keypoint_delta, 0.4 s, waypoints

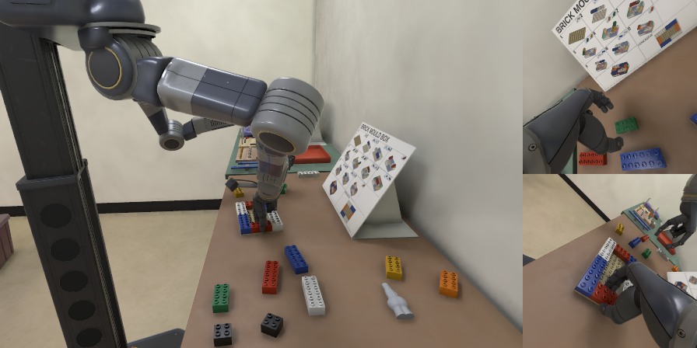R -15 439 825, -1 100 1, -16 -1 99, 26, tips 15 25 124, 23 66 125, 6 66 124, -10 43 56, -22 41 51. L 58 358 1138, 0 100 0, -100 0 -4, 58, tips 15 -10 124, 23 -83 125, 6 -83 125, -10 -40 66, -21 -39 59. Base. Camera 465, -1 32 95, 100 3 0

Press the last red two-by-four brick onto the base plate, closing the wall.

R500491500502500491499500507t500495500i500504500m500505500r501499500l500500500 L500501500505499500496499499t500500500i500500500m500500500r500500500l500500498 B500500500
